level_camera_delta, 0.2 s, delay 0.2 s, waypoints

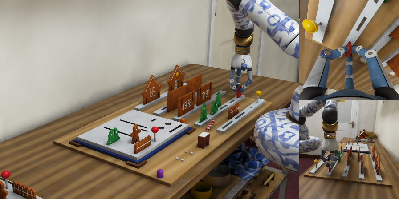R 375 557 1681, -1 100 0, -82 0 57, 10, tips 0 -13 147, 11 7 147, -11 7 147. Camera 1397, 0 34 94, 100 -1 0

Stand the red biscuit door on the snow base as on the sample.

R500489500499501501490t500514492i486490490m513491491
